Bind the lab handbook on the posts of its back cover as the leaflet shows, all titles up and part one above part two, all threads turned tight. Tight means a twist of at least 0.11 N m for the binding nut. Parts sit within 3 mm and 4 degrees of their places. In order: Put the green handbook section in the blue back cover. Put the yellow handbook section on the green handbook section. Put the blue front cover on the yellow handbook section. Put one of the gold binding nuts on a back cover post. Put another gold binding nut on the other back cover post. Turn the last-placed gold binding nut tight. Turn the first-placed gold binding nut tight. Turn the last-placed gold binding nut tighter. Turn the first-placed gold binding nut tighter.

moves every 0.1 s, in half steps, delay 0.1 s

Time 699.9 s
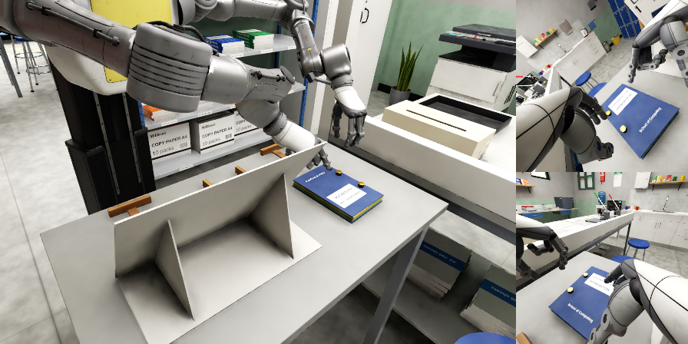C533 R540611440529585544581503441074t509490633i516612634m507547581r489543572e470531363 L569607466501600497456503590043t514479634i526419635m507419635r489457571e531535571

hold
L494498500
L493498501
hold
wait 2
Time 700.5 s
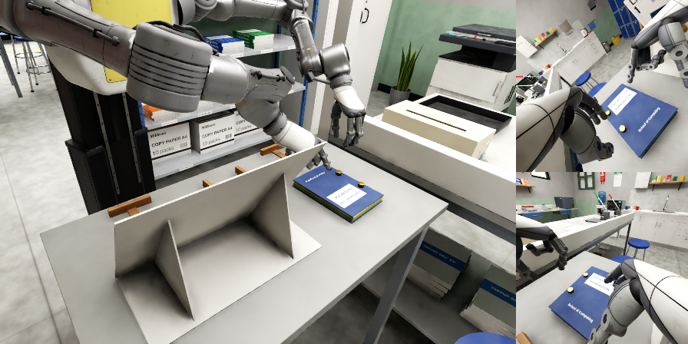C533 R540611440529585544581503441074t509490633i516612634m507547581r489543572e470531363 L569607466501600497456503590043t514479634i526419635m507419635r489457571e530535572

hold
hold
hold
hold
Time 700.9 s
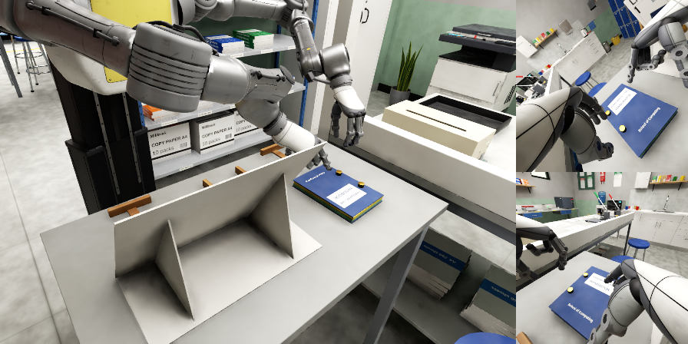C533 R540611440529585544581503441074t509490633i516612634m507547581r489543572e470531363 L569607466501600497456503590043t514479634i526419635m507419635r489457571e530535572

hold
hold
hold
hold
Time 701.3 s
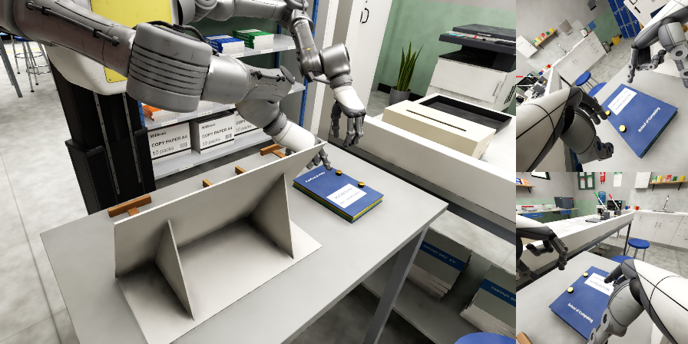C533 R540611440529585544581503441074t509490633i516612634m507547581r489543572e470531363 L569607466501600497456503590043t514479634i526419635m507419635r489457571e530535572

done
